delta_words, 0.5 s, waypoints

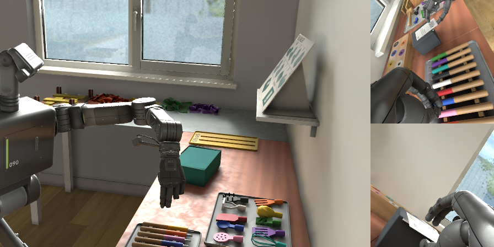R -90 645 698, 82 57 3, 57 -82 2, 30, tips 15 24 124, 24 69 126, 6 69 125, -10 40 66, -22 39 59. L -35 597 1063, -1 100 0, -14 -1 99, 0, tips 15 -41 124, 23 -50 125, 6 -50 125, -10 -41 61, -21 -40 55. Base. Camera 731, 1 30 95, 100 -4 0

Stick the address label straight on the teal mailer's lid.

R down 2 away 1 close 14t500507500i500491500m500493500r500500500l500500500 L right 0 tipaway 0 open 1t500496499i499502499m500501498r500500500l500500500 B500500500
